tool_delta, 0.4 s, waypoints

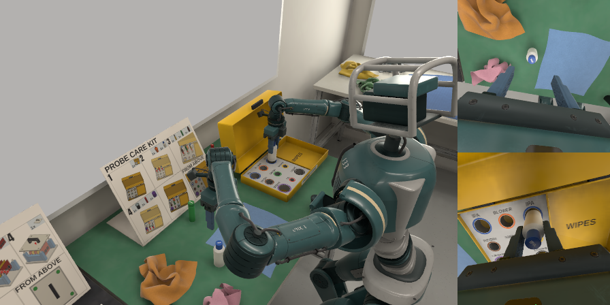R 191 856 1308, -1 100 1, 57 -1 82, 35. L -26 757 787, -2 100 0, 59 1 80, 70. Base. Camera 1753, 0 56 83, 100 0 0

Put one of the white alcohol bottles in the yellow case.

R500499504500500500496 L500500500
